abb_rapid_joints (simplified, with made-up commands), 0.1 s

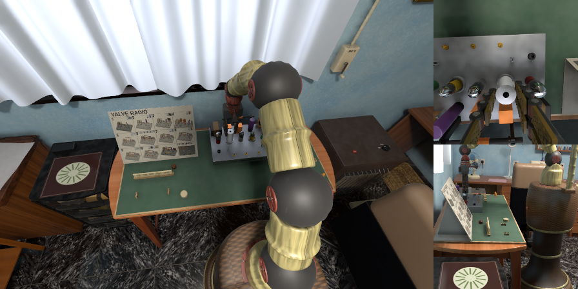R joints 5 28 30 76 1 48 1, 671 -49 157, -3 1 -100, 11 99 1, 36. Torso joints 263. Base. Camera 50 174 959, 56 -13 -82, -23 -97 0
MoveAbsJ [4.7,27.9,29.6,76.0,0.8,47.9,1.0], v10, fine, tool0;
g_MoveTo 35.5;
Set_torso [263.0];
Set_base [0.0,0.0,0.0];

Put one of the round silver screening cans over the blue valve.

MoveAbsJ [3.2,27.9,29.5,75.9,-3.3,48.1,5.4], v60, fine, tool0;
g_MoveTo 27.2;
Set_base [-0.1,0.0,0.0];
